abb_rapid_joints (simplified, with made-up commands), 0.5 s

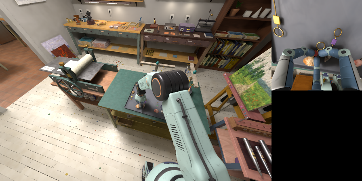R joints -31 56 83 -4 38 143, 494 299 24, 0 0 -100, -32 -95 0, 14, tips 0 -15 133, 12 7 132, -13 8 133. Torso joints 320. Base. Camera 43 229 767, 62 16 -77, 24 -97 0
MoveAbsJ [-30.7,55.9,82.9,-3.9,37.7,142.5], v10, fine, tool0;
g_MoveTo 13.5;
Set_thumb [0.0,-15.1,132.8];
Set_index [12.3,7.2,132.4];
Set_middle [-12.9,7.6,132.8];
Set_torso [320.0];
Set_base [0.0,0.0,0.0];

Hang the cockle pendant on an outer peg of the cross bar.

MoveAbsJ [-30.8,54.2,83.4,-3.8,39.1,142.4], v40, fine, tool0;
g_MoveTo 0.0;
Set_thumb [0.0,-7.1,127.9];
Set_index [2.2,1.2,125.5];
Set_middle [-1.9,0.5,124.8];
Set_base [0.2,0.1,0.0];
